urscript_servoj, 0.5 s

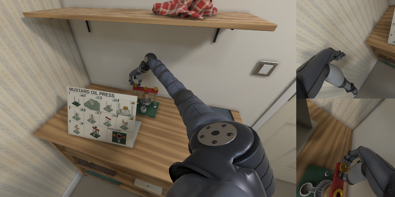R joints 50 46 -15 56 60 -74 -30, 643 -514 190, -1 0 -100, 97 25 -1, 24, tips 14 26 124, 24 66 125, 6 65 125, -10 40 63, -21 39 57. L joints 88 51 -55 105 68 -98 45, 556 252 428, 0 0 -100, -100 0 0, 96, tips 15 12 123, 21 -106 124, 4 -106 125, -13 -107 122, -28 -104 102. Torso joints 800. Base. Head -47 41. Camera 107 -63 670, 51 -55 -66, -73 -68 0
servoj([0.8719, 0.8106, -0.2594, 0.9813, 1.0517, -1.2856, -0.5187]) # right
rq_move(191) # right
set_thumb([0.014, 0.026, 0.124]) # right
set_index([0.024, 0.066, 0.125]) # right
set_middle([0.006, 0.065, 0.125]) # right
set_ring([-0.010, 0.040, 0.063]) # right
set_little([-0.021, 0.039, 0.057]) # right
servoj([1.5403, 0.8980, -0.9680, 1.8351, 1.1923, -1.7102, 0.7856]) # left
rq_move(0) # left
set_thumb([0.015, 0.012, 0.123]) # left
set_index([0.021, -0.106, 0.124]) # left
set_middle([0.004, -0.106, 0.125]) # left
set_ring([-0.013, -0.107, 0.122]) # left
set_little([-0.028, -0.104, 0.102]) # left
set_torso([0.800])
set_base([0.000, 0.000, 0.0000])
set_head([-0.8211, 0.7160])

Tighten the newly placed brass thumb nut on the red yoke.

servoj([0.7961, 0.6101, -0.1579, 1.2242, 0.1607, -1.5141, 0.6915]) # right
rq_move(232) # right
set_thumb([0.017, 0.049, 0.117]) # right
set_index([0.022, 0.056, 0.122]) # right
set_middle([0.006, 0.055, 0.121]) # right
set_ring([-0.010, 0.040, 0.058]) # right
set_little([-0.021, 0.040, 0.053]) # right
servoj([1.5411, 0.8968, -0.9683, 1.8329, 1.1917, -1.7105, 0.7846]) # left
set_base([0.000, 0.000, 0.0003])
set_head([-0.8187, 0.7154])
